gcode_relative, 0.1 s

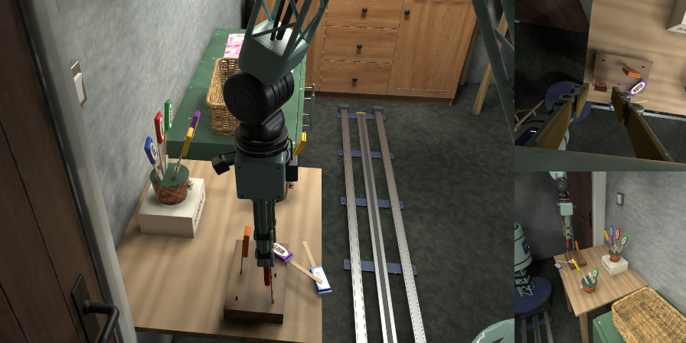R 511 -162 993, -5 -1 -100, 26 -97 0, 54. Base. Camera 303 482 1687, 27 -75 -61, -94 -34 1

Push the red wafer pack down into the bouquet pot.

G91 G1 X-0.5 Y-0.1 Z-4.1
